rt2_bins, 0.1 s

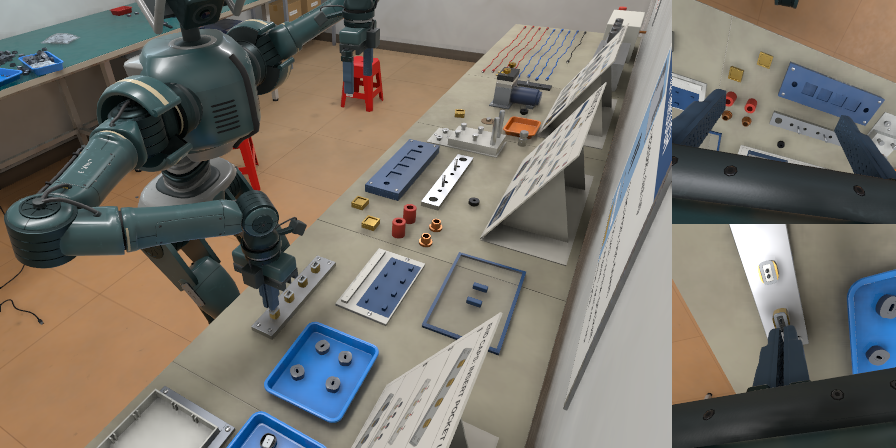R 351 -315 60, 0 1 -100, 99 -13 0, 3. L 344 172 322, 0 0 -100, 0 100 0, 110. Base. Camera 740 -846 725, -33 73 -60, 92 40 -3

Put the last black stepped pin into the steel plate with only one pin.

0 128 128 126 128 128 128 243 128 128 128 128 128 128 0 128 128 128
